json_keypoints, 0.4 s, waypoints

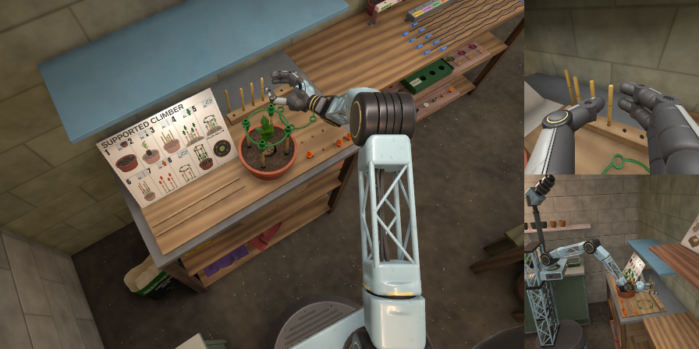R 990 -210 1017, 88 42 -20, 43 -90 0, 22, tips 0 -24 176, 30 21 178, 0 21 178, -30 122 159. Base. Camera 209 182 2051, 40 -16 -90, -44 -90 -3
{"arm": {"points": [884.1, -260.9, 1040.5, 981.1, -191.1, 1017.0, 999.2, -228.8, 1016.9], "thumb": [0.0, -24.0, 175.5], "index": [30.3, 21.4, 178.1], "middle": [0.0, 21.1, 178.1], "ring": [-30.3, 122.2, 159.3]}, "base": [0.0, 0.0, 0.000]}

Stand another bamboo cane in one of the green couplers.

{"arm": {"points": [921.2, -241.1, 1033.0, 1017.5, -170.6, 1009.2, 1035.7, -207.8, 1008.8], "thumb": [0.0, -23.6, 175.4], "index": [30.3, 21.8, 178.2], "middle": [0.0, 21.5, 178.2], "ring": [-30.3, 125.7, 155.9]}, "base": [-0.2, 0.0, 0.000]}
